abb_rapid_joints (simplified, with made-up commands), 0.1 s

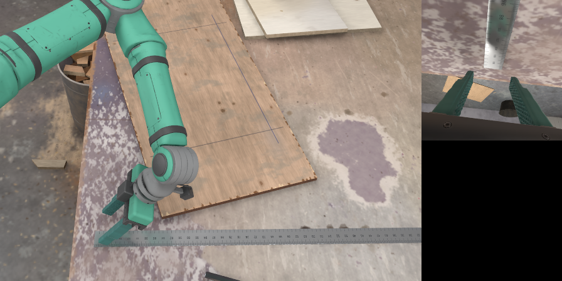R joints 34 89 114 130 74 84 -67, 56 -236 863, 2 56 -83, -100 5 1, 66. Camera -576 -374 1923, 63 -8 -77, -7 -100 5
MoveAbsJ [34.0,88.6,114.1,130.3,74.1,83.8,-67.4], v10, fine, tool0;
g_MoveTo 66.0;

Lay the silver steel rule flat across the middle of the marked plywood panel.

MoveAbsJ [34.0,88.4,114.6,130.1,74.2,83.6,-68.2], v40, fine, tool0;
